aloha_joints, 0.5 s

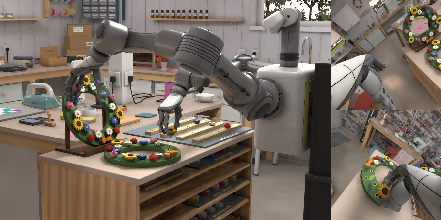R joints 80 54 -75 124 84 -48 9, 539 -12 952, -1 -1 -100, 19 98 -1, 38, tips 14 23 134, 26 77 135, 7 78 135, -11 47 60. L joints 35 117 -22 120 100 -57 33, 524 498 1151, 0 0 -100, -100 0 0, 104, tips 9 10 133, 25 -112 135, 6 -113 135, -11 -113 131. Torso joints 664. Base. Camera -546 1704 1421, 53 -82 -19, -84 -54 1
[0.604, 2.043, -0.387, 2.095, 1.741, -0.991, 0.573, 1.00, 0.009, 0.010, 0.133, 0.025, -0.112, 0.135, 0.006, -0.113, 0.135, -0.011, -0.113, 0.131, 1.391, 0.942, -1.306, 2.165, 1.462, -0.846, 0.163, 0.37, 0.014, 0.023, 0.134, 0.026, 0.077, 0.135, 0.007, 0.078, 0.135, -0.011, 0.047, 0.060, 0.664, 0.000, 0.000, 0.000]

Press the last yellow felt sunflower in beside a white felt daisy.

[0.604, 2.043, -0.387, 2.095, 1.742, -0.990, 0.573, 1.00, 0.009, 0.010, 0.133, 0.025, -0.112, 0.135, 0.007, -0.113, 0.135, -0.011, -0.113, 0.131, 1.383, 0.923, -1.311, 2.157, 1.432, -0.840, 0.177, 0.23, 0.016, 0.057, 0.123, 0.024, 0.059, 0.131, 0.006, 0.061, 0.130, -0.011, 0.047, 0.060, 0.664, 0.000, 0.000, 0.000]
